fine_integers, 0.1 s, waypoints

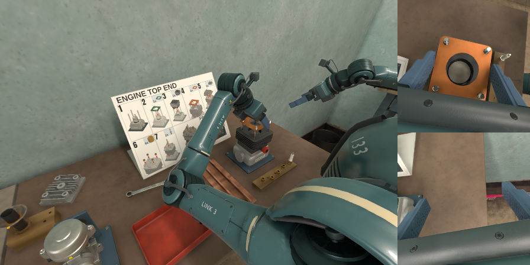R 431 -329 184, 70 13 -71, 18 -98 -1, 107. L 430 -77 180, 1 -65 -76, -100 -1 -1, 81. Base. Camera 70 389 525, 69 -43 -58, -54 -84 -2
43149,-32865,18396,-28228,-2471,-11695,10737,43036,-7740,17998,18231,-18050,6778,8072,0,0,0

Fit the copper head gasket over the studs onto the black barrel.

43132,-32909,18321,-28228,-2472,-11695,10737,43032,-7735,16414,18191,-18003,6611,7729,-13,12,1
